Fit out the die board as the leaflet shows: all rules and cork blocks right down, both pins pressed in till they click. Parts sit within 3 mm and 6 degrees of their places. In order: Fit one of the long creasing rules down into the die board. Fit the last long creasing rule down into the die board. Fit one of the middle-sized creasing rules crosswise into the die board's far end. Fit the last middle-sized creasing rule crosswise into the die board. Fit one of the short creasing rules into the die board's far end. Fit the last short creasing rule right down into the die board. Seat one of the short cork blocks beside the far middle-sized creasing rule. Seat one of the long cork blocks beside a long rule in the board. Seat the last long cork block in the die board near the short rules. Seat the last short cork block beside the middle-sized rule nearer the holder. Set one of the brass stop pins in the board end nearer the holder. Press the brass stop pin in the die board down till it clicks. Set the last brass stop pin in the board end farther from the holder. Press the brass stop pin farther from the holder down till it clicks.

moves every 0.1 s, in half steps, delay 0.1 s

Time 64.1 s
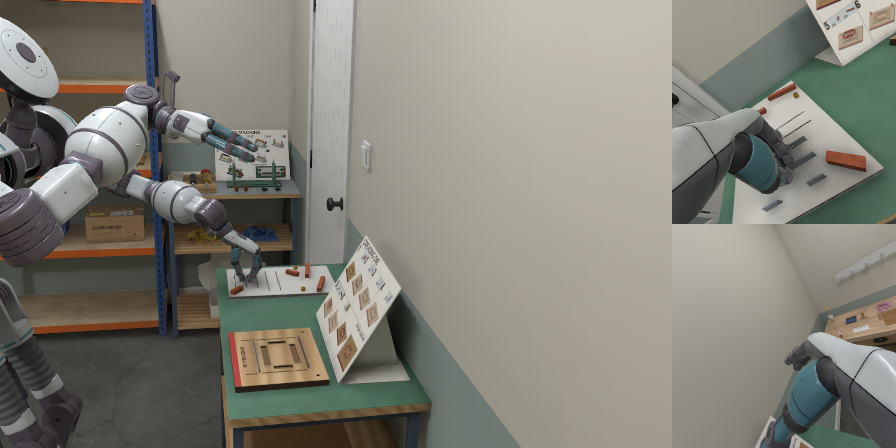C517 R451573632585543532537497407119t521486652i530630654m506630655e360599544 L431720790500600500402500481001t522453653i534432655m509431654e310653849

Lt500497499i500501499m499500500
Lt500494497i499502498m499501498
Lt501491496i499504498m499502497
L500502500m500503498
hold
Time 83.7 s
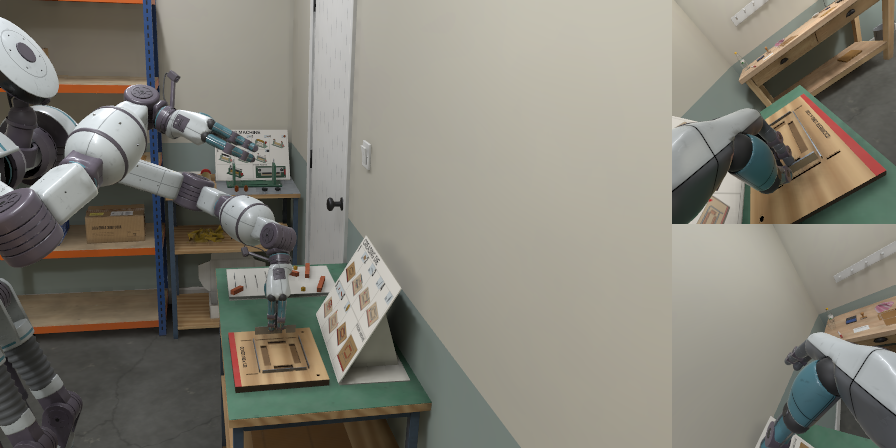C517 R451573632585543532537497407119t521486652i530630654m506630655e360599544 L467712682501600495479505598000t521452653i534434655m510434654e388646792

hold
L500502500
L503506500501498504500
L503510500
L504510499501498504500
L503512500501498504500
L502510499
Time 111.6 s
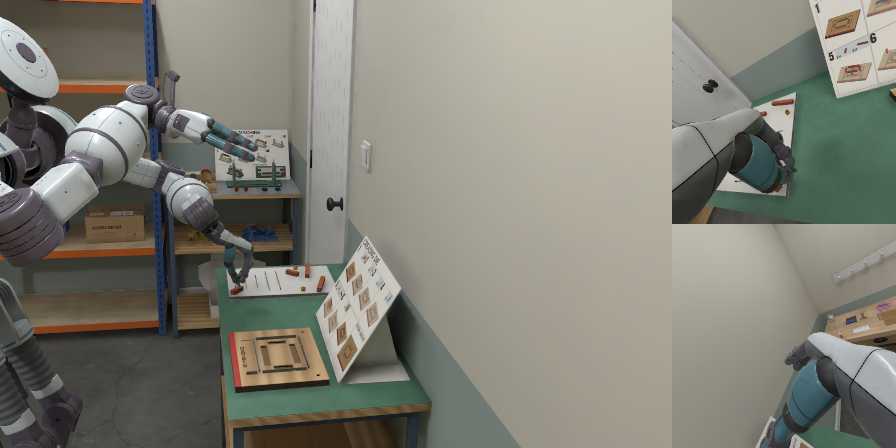C517 R451573632585543532537497407119t521486652i530630654m506630655e360599544 L432703744500600500425500433000t522452653i534435655m509433654e359648828

L518496427503466500500e573540406
L515498436503472500500e568508424
L513498443503474500500e580454441
L513498440503474500500e595414440
L515498439503470500500e596404431
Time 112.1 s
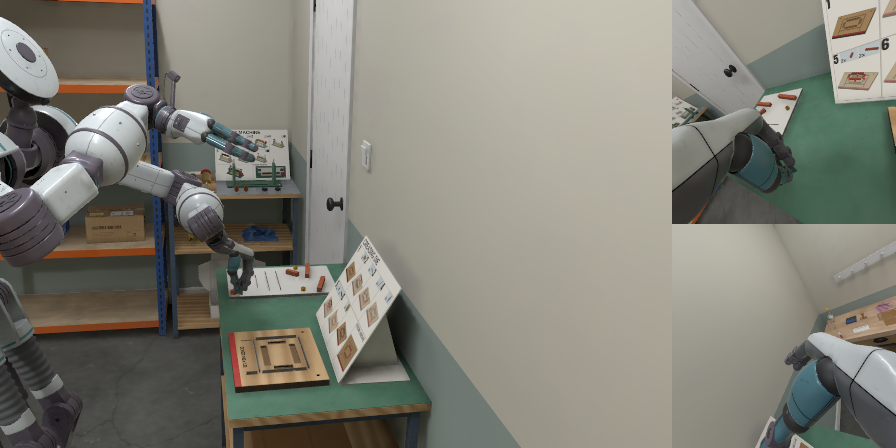C517 R451573632585543532537497407119t521486652i530630654m506630655e360599544 L435703729500600502443501418000t521452653i534435655m509433654e374650812

L516498431501468502500e590412416
L518498424501464502500e583424404
L519496419502462499500e575434392
L518500417502462499500e561450388
L520500416503462500500e551462388
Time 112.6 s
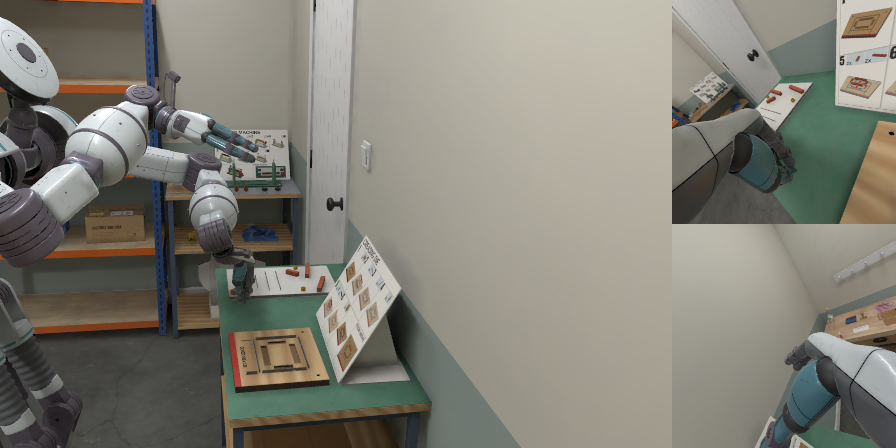C517 R451573632585543532537497407119t521486652i530630654m506630655e360599544 L440703708500600504474504403000t522452653i534435655m509433654e399626784

L521504417501462502500e541472387
L520508416500462500500e531484390
L521508417500462497500e523488393
L517512423502466499500e517490395
L516518431502470499500e511494404
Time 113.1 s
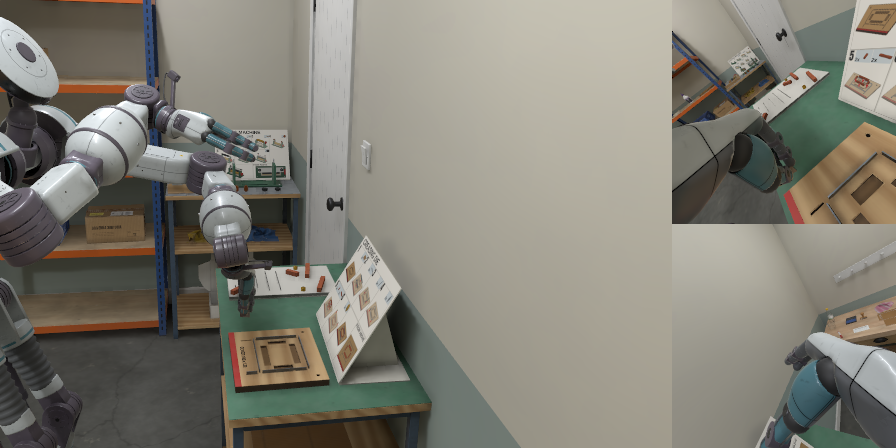C517 R451573632585543532537497407119t521486652i530630654m506630655e360599544 L444704688499600505505505400000t522452653i534435655m509433654e405622761

L516520444500476500500e502516426
L510528463500484500500e496536454
L504534482e494538475
L504524495499498498500e494524492
L500516500
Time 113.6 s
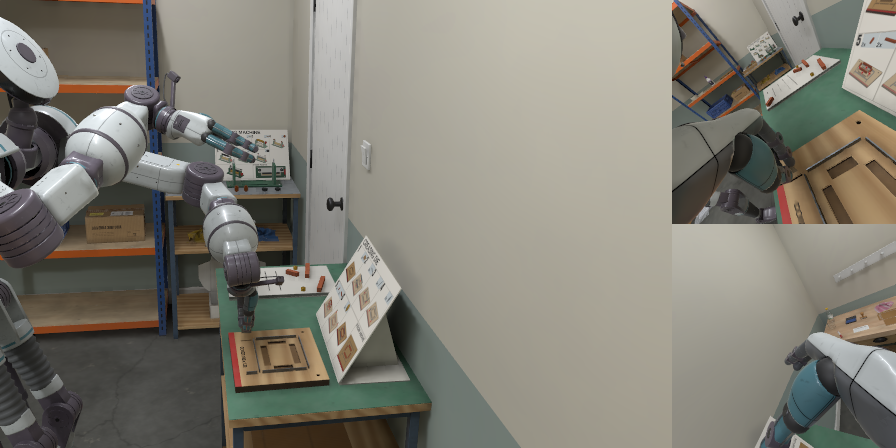C517 R451573632585543532537497407119t521486652i530630654m506630655e360599544 L447711678498600506520506402000t522452653i534435655m509433654e406627743

hold
hold
hold
hold
hold
hold
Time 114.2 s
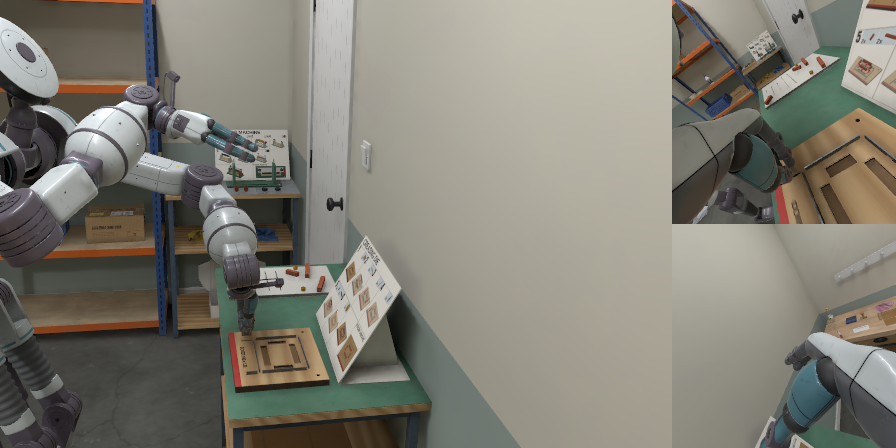C517 R451573632585543532537497407119t521486652i530630654m506630655e360599544 L447712678499600505521505402000t522452653i534435655m509433654e405629743

L500500500
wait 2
L499506498507498502500e503488478
L497510500515496506500e505478456
L499512498516496508500e504476448
L502510499513498508500e501480454
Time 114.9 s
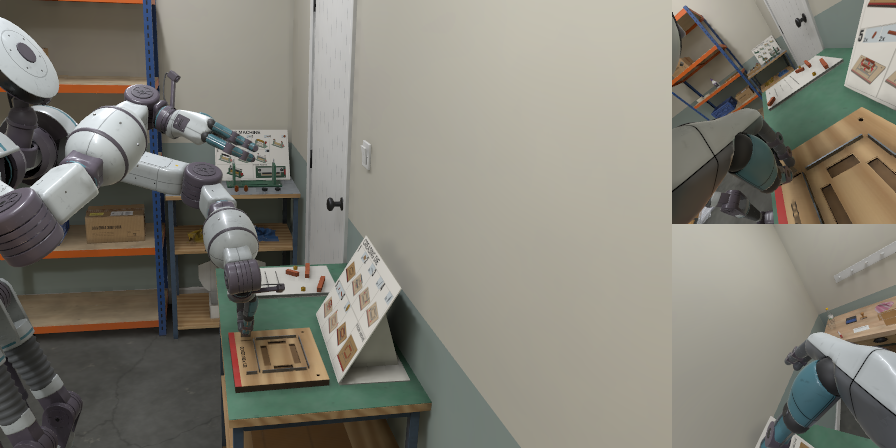C517 R451573632585543532537497407119t521486652i530630654m506630655e360599544 L446714678496599511522512403000t522452653i534435655m509433654e406627739

Le501486472
hold
hold
hold
hold
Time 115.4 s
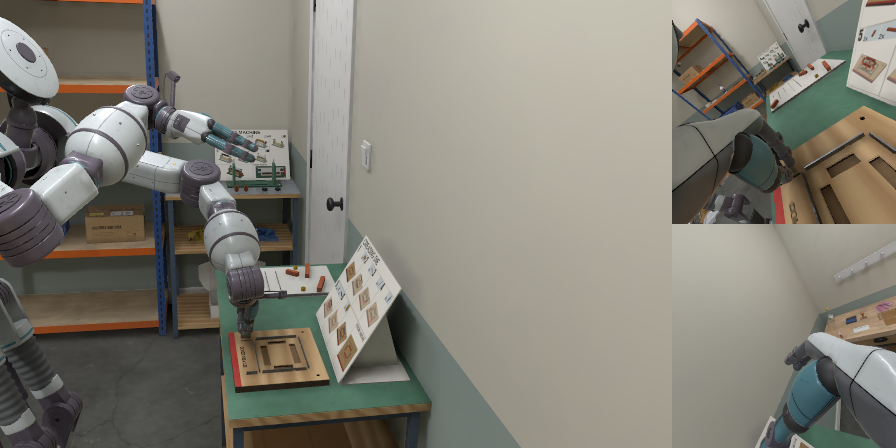C517 R451573632585543532537497407119t521486652i530630654m506630655e360599544 L446715678493599515522517404000t522452653i534435655m509433654e406624733

hold
hold
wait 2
L500502500
L500504500501500502500e500494490
L500506500e500488487
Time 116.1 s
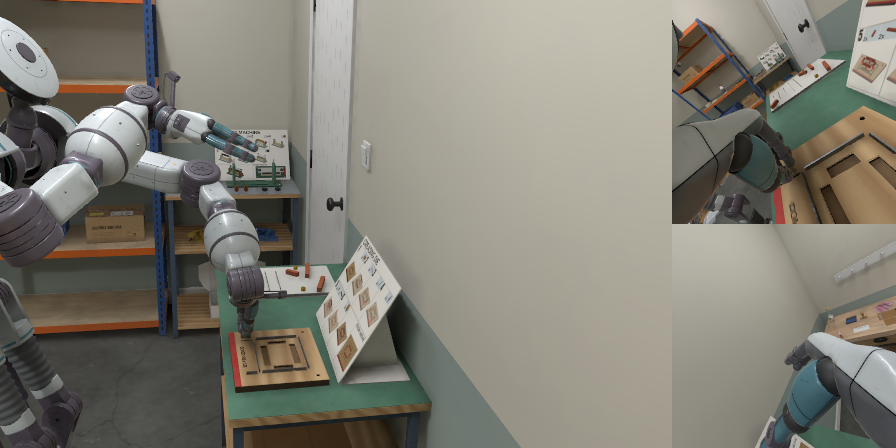C517 R451573632585543532537497407119t521486652i530630654m506630655e360599544 L446715678493599515522516404000t522452653i534435655m509433654e406624733

L502504499e502484489
L499506498e503488490
L500506500e503488490
L501504502e501486492
L501506502e500486490
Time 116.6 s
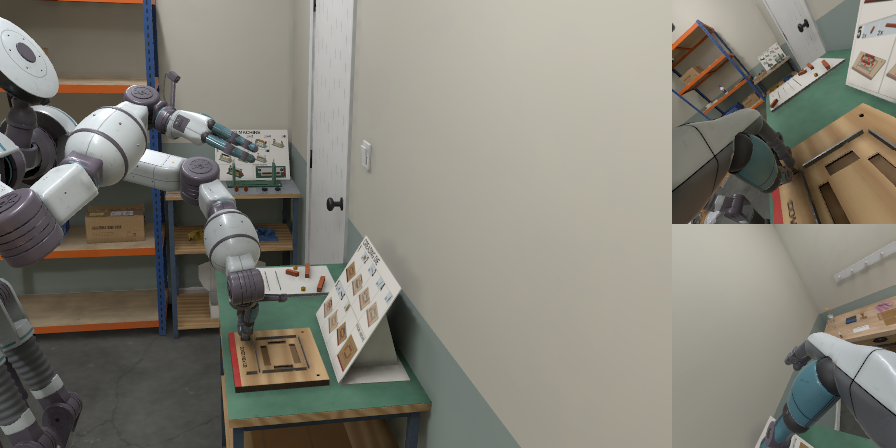C517 R451573632585543532537497407119t521486652i530630654m506630655e360599544 L446716678492598516522517404000t521452653i534435655m509433654e406621730

L500508500e501492492
L500510500
L500500500
hold
hold
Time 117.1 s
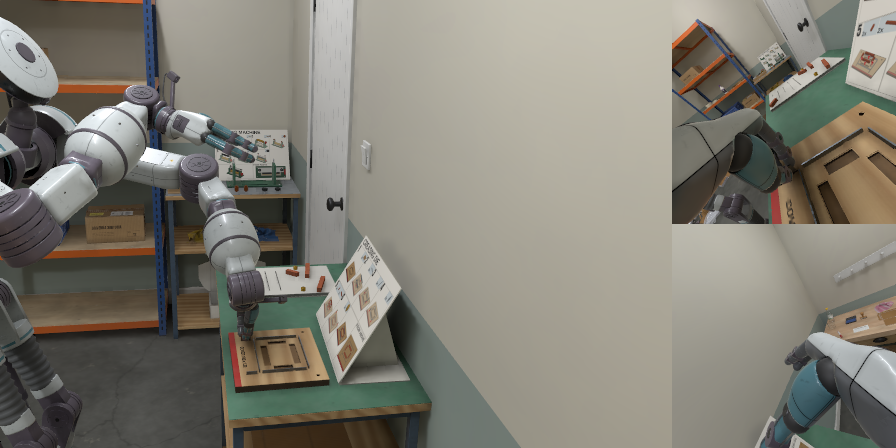C517 R451573632585543532537497407119t521486652i530630654m506630655e360599544 L446717678492598516522517404000t521452653i534435655m509433654e406619729

hold
L500500500
hold
hold
L500496500
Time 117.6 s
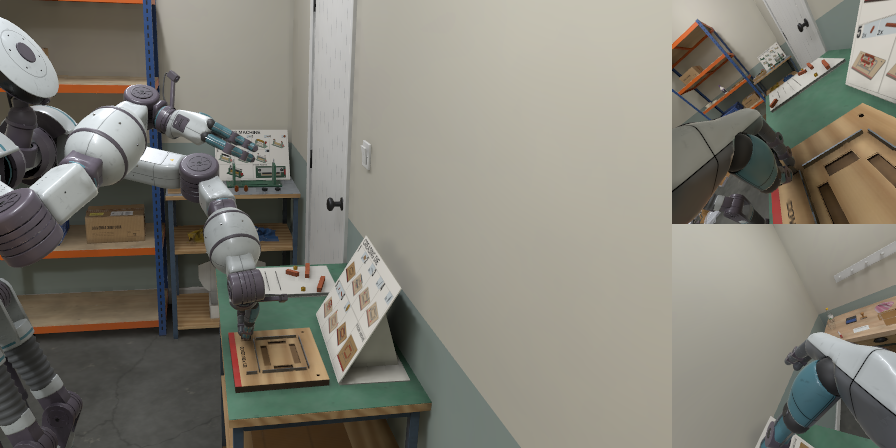C517 R451573632585543532537497407119t521486652i530630654m506630655e360599544 L446717678492598516522517404000t521452653i534435655m509433654e406618729

L500488500
L500480500
L500478500
L498480501t502490497i498505498
L498486501
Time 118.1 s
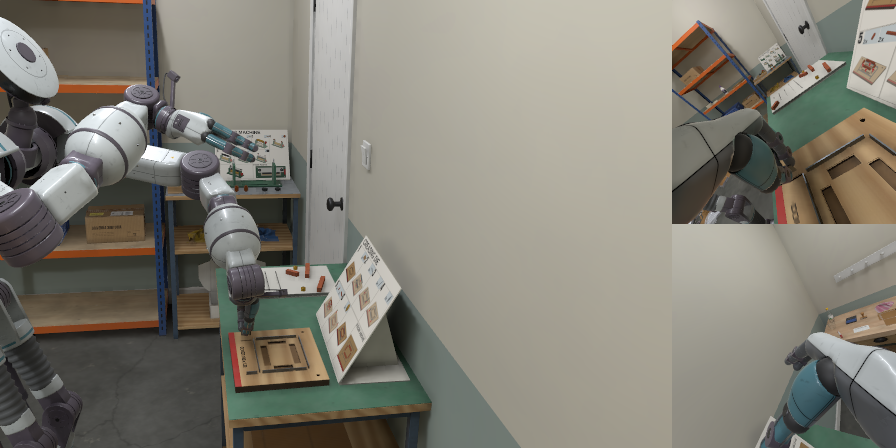C517 R451573632585543532537497407119t521486652i530630654m506630655e360599544 L446712678493598516522517404000t521452653i534435655m509433654e407616730

L500492500
hold
hold
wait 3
L500506500496498498500e500484503
L497512500489500496500e504460502
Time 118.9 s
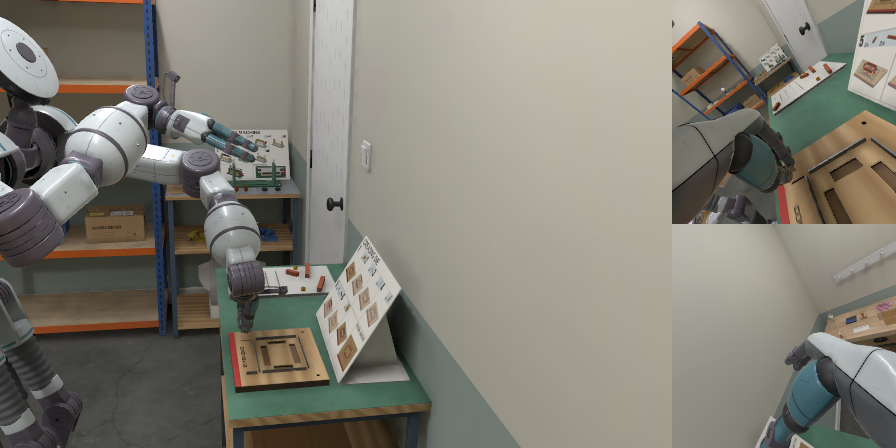C517 R451573632585543532537497407119t521486652i530630654m506630655e360599544 L446711678492598516522517404000t521452653i534435655m509433654e407615731

L495512496486502495500e504406475
L498508504486500495500e498370450
L503500508488498494500e494394462
L503498508488496494500e496442495
L499506506488498497500e500472507
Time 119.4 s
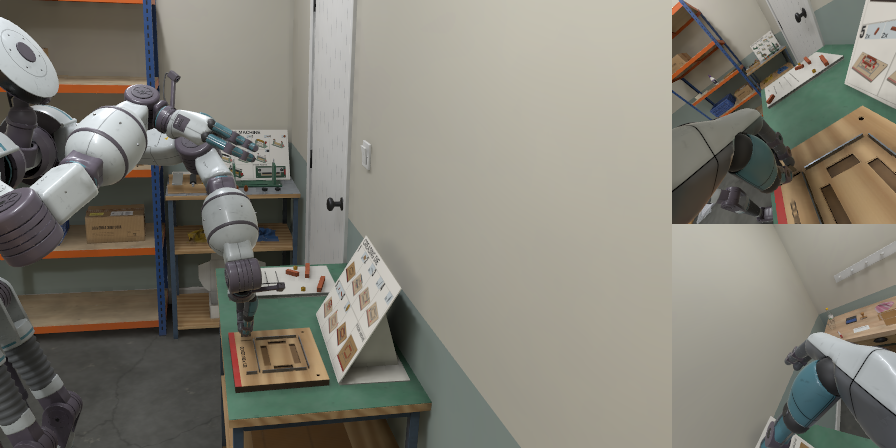C517 R450573632585542532537497407119t521486652i530630654m506630655e360599544 L446714678498600505523505403000t521452653i534435655m509433654e407593724

L504506505490500497500e498476501
L502504503
hold
L499500498
hold
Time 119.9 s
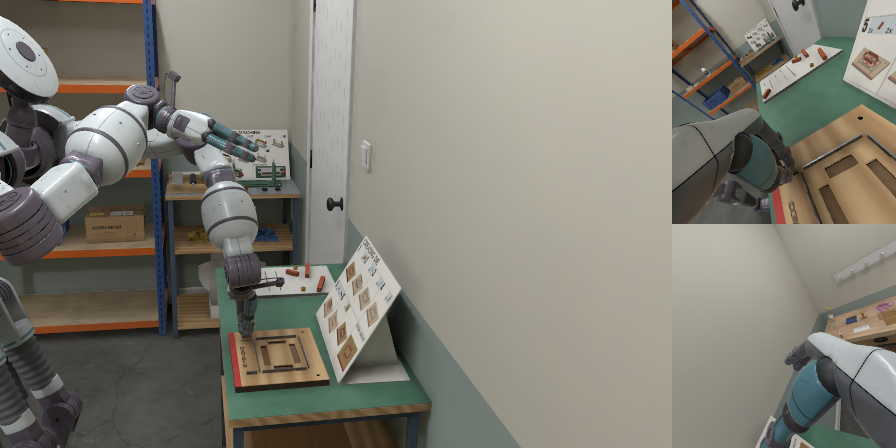C517 R451573632585543532537497407119t521486652i530630654m506630655e360599544 L446715678499600500523500403000t521452653i534435655m509433654e407590725

hold
hold
hold
hold
hold
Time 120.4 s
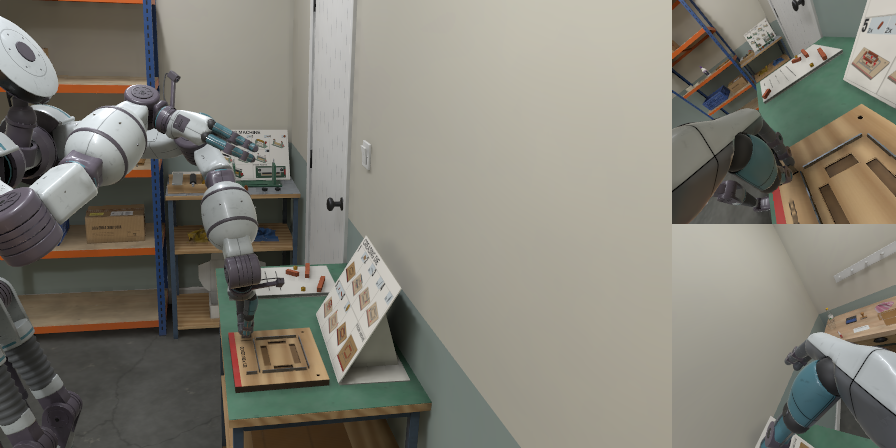C517 R451573632585543532537497407119t521486652i530630654m506630655e360599544 L446715678499600500523500403000t521452653i534435655m509433654e406590725

L500502500
L500504500
L500506500
L502506499499500498500
L500506500
L500506500
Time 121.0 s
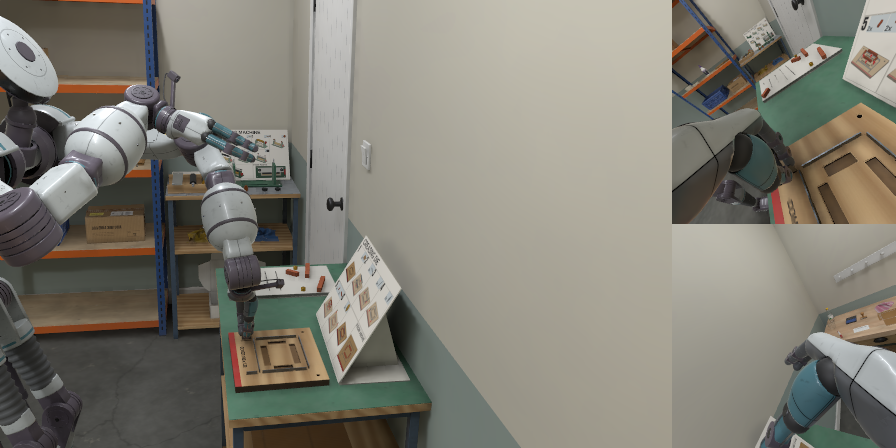C517 R451573632585543532537497407119t521486652i530630654m506630655e360599544 L446716678500600499523499403000t521452653i534435655m509433654e407590725

L500506500
L500508500
L500508500
L500506500
L500506500
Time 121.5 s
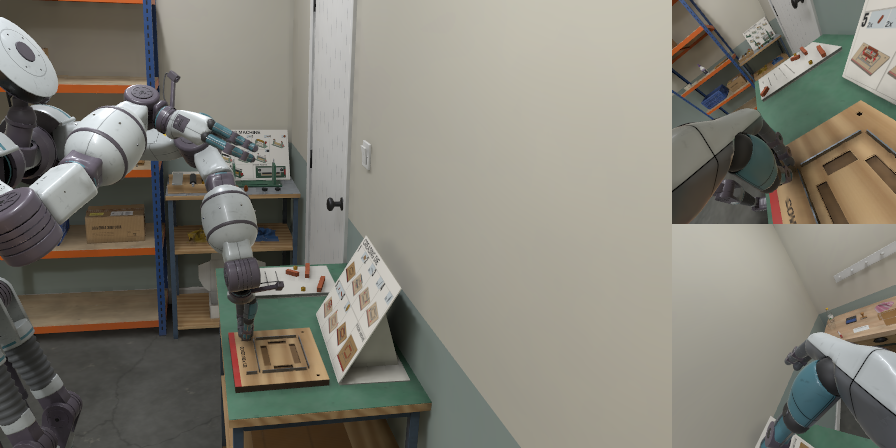C517 R451573632585543532537497407119t521486652i530630654m506630655e360599544 L446718678500600499523499403000t521452653i533435655m509433654e407592725

L500508500
L500500500
hold
hold
hold
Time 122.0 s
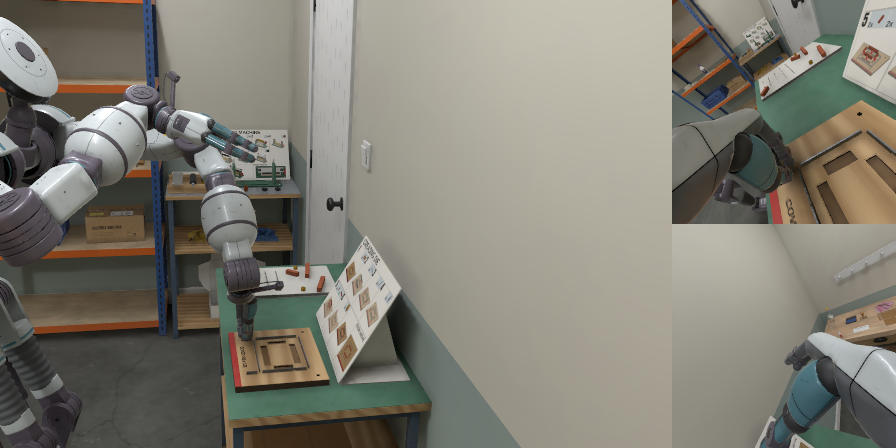C517 R451573632585543532537497407119t521486652i530630654m506630655e360599544 L446718678500600499523499403000t521452653i533435655m509433654e407592725

hold
hold
hold
L502502499
L502504499501500502500e502516509
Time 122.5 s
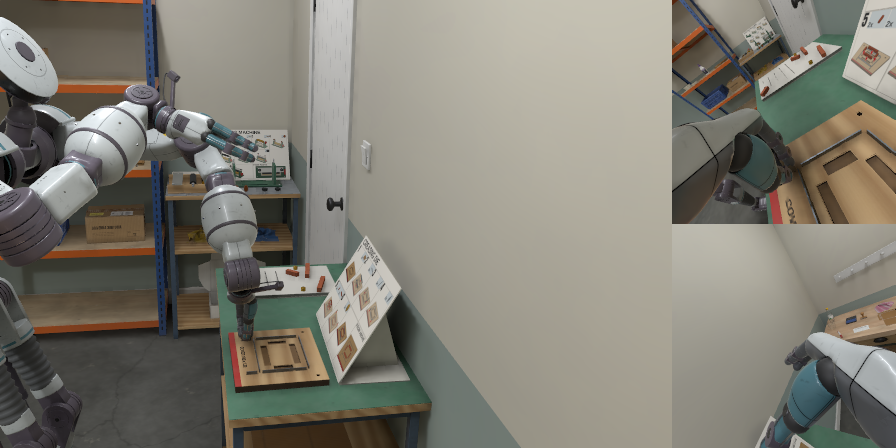C517 R451573632585543532537497407119t521486652i530630654m506630655e360599544 L446718678500600499523499403000t521452653i533435655m509433654e407592725

L503506500e503520510
Le502516509
L500500500
hold
hold
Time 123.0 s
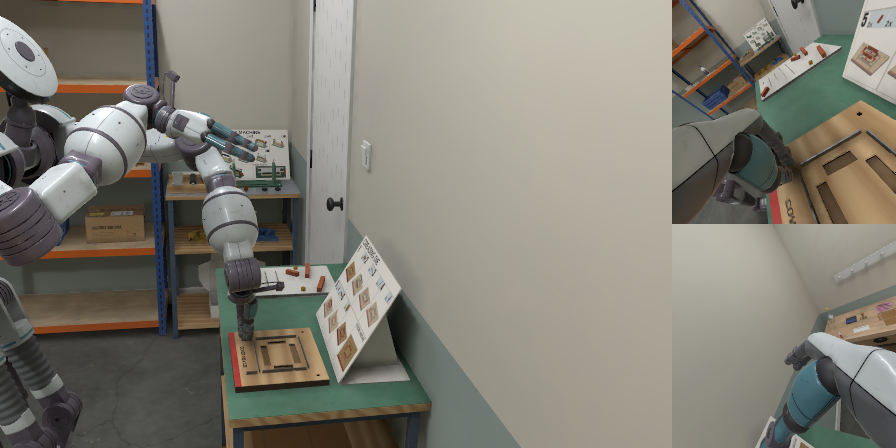C517 R451573632585543532537497407119t521486652i530630654m506630655e360599544 L446718678499600500523500403000t521452653i533435655m509433654e407594726

hold
hold
hold
L502494499
L502486499
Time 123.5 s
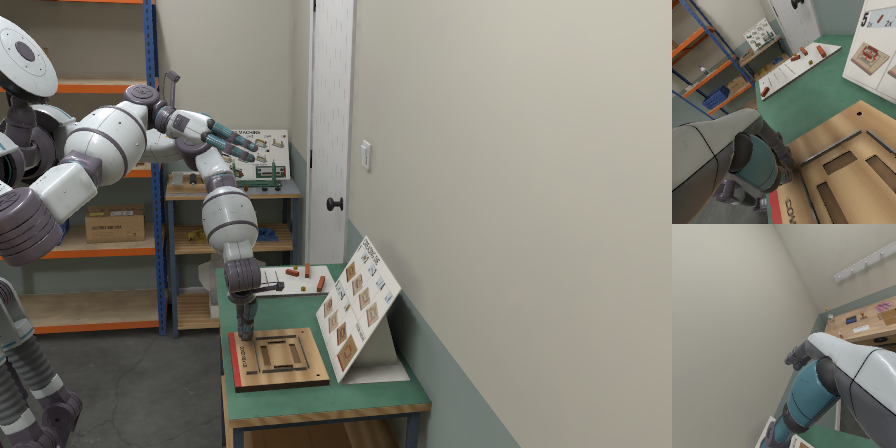C517 R451573632585543532537497407119t521486652i530630654m506630655e360599544 L446718678499600500523500403000t521452653i533435655m509433654e407594726

L500476500e500478503
L498474501e500476503
L500476500e500480503
L500484500e500488503
Le498494501
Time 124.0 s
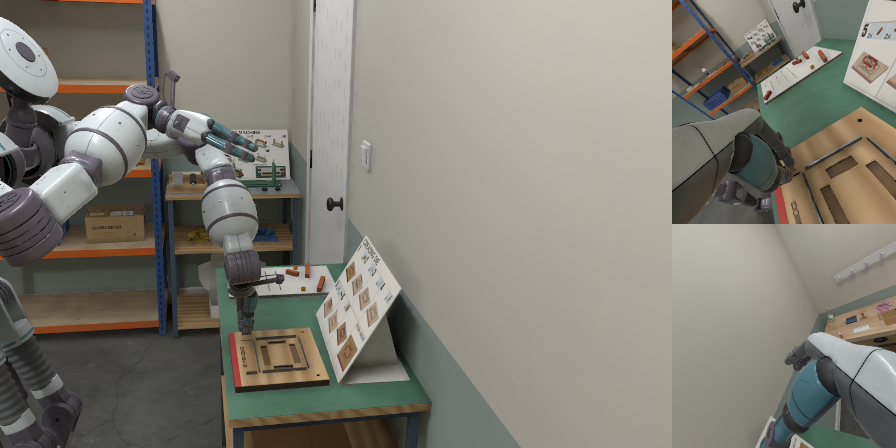C517 R451573632585543532537497407119t521486652i530630654m506630655e360599544 L446712678500600500523500403000t521452653i533435655m509433654e407590727

hold
hold
hold
hold
hold
hold
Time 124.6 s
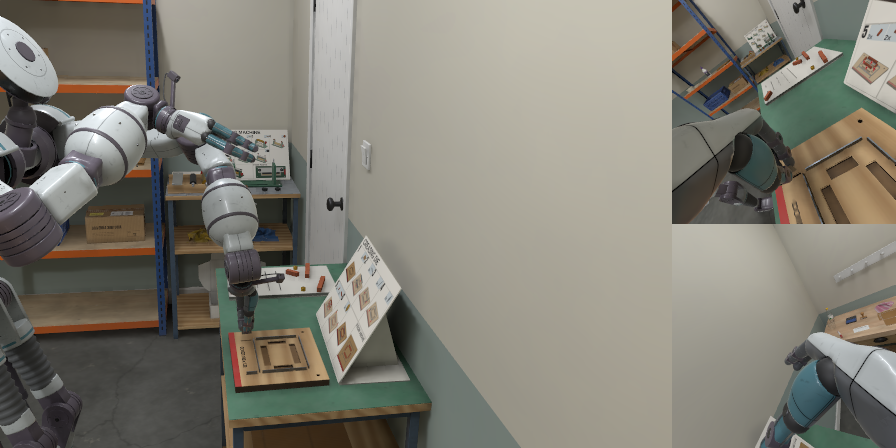C517 R451573632585543532537497407119t521486652i530630654m506630655e360599544 L446712678499600500523500403000t521452653i533435655m509433654e407589727

L500506500497500500500
L500514500e500500500
L498516501497500500500e499500496
L500512500497500500500e499500496
L500504500
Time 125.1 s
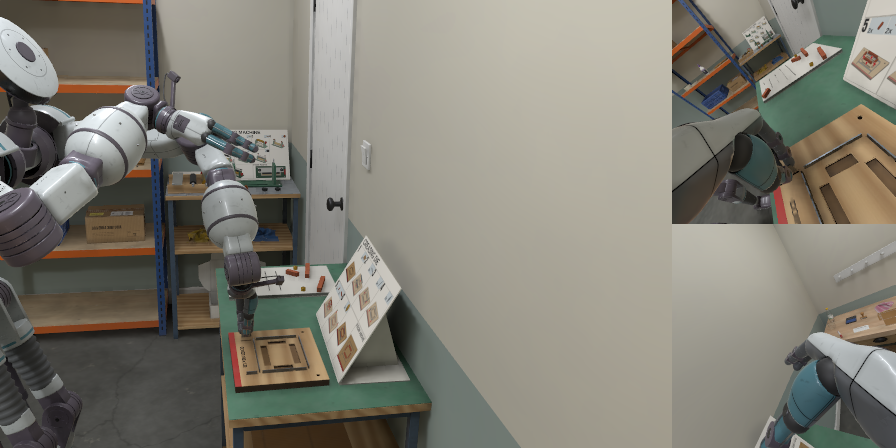C517 R451573632585543532537497407119t521486652i530630654m506630655e360599544 L446714678500600498523498403000t521452653i533435655m509433654e407590727

hold
hold
hold
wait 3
L500502500
L501506502
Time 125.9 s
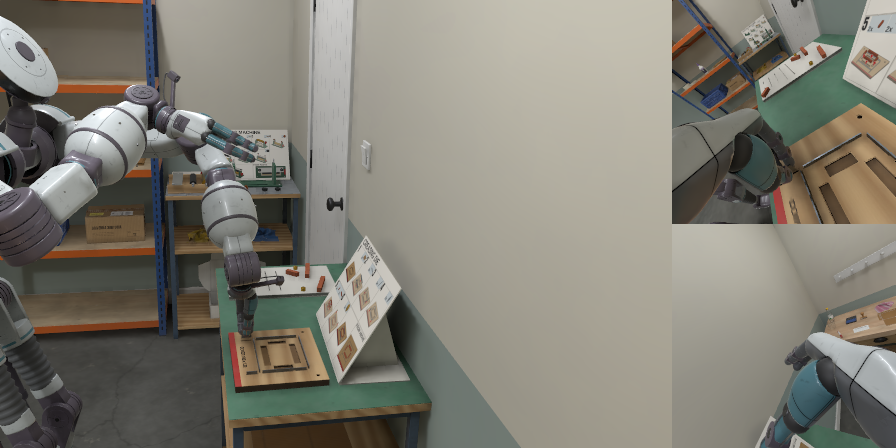C517 R451573632585543532537497407119t521486652i530630654m506630655e360599544 L446715678500600497523497403000t521452653i533435655m509433654e407590727

L501508502
L500508500e500500493
L500506500
L500506500
L500504500
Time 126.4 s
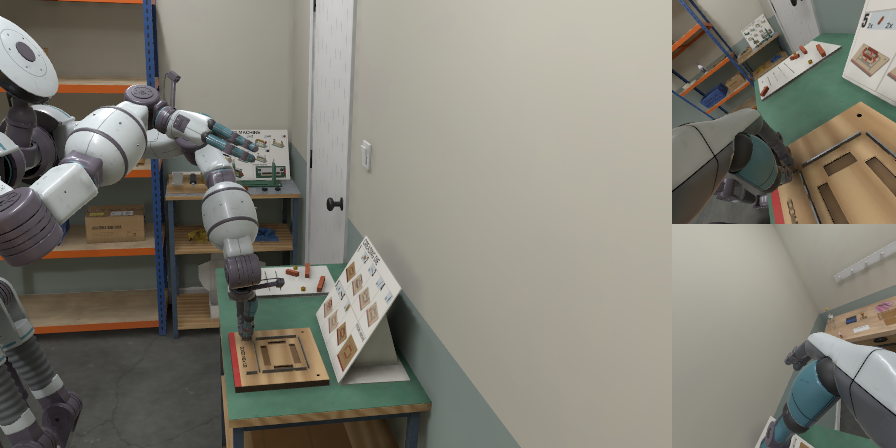C517 R451573632585543532537497407119t521486652i530630654m506630655e360599544 L446717678500600497523497403000t521452653i533435655m509433654e407590726

L500506500
L500508500
L500508500
L500506500
L500508500
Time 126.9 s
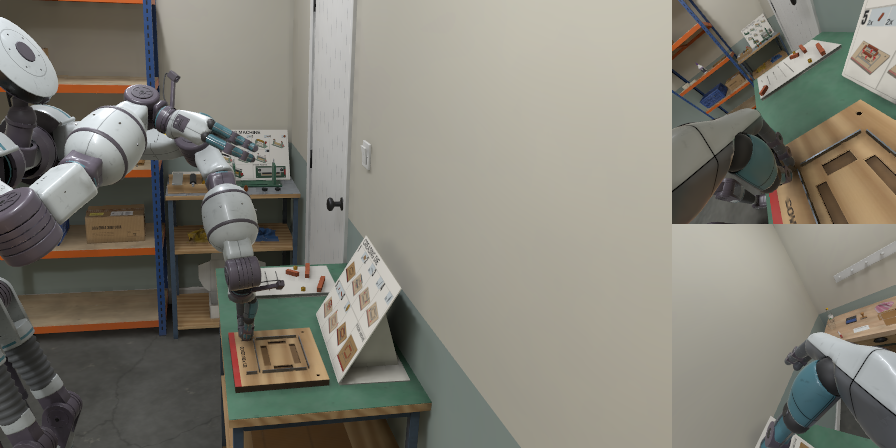C517 R451573632585543532537497407119t521486652i530630654m506630655e360599544 L446718678500600497523497403000t521452653i533435655m509433654e407591726

hold
hold
L503498500
hold
hold
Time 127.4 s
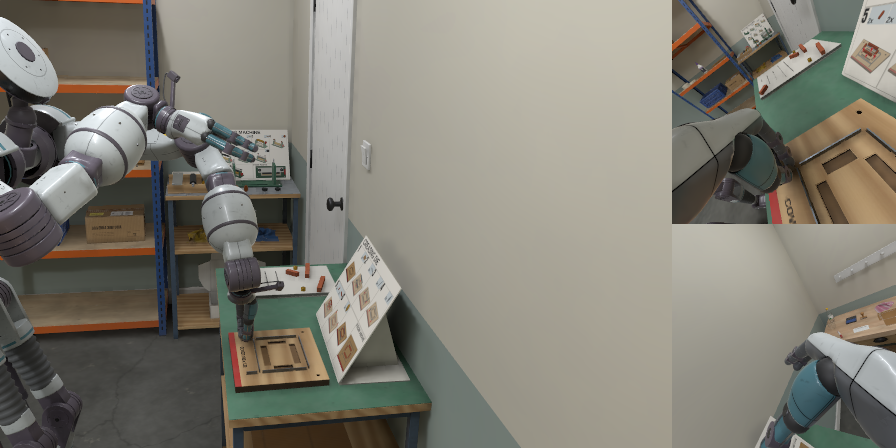C517 R451573632585543532537497407119t521486652i530630654m506630655e360599544 L446718678500600497523497403000t521452653i533435655m509433654e407592726

hold
hold
hold
Lt501495499i500502499m500502499
L500498500t499500500i500501500m500501500
Lt500501500i500499500m500499500
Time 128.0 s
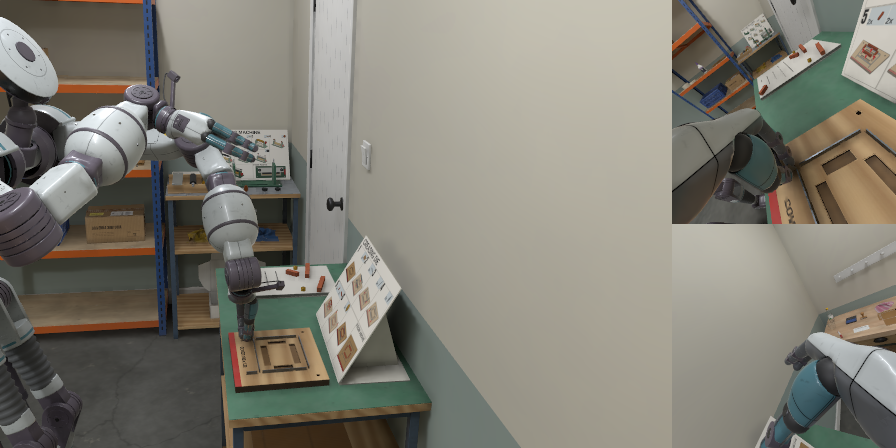C517 R451573632585543532537497407119t521486652i530630654m506630655e360599544 L446718678500600497523497403000t521453653i534434655m509433654e407592726

hold
Lt500501500i500499500m500499500
Li500499500m500498500
Lt500505500i500495500m500495500
Li500493500m500495500
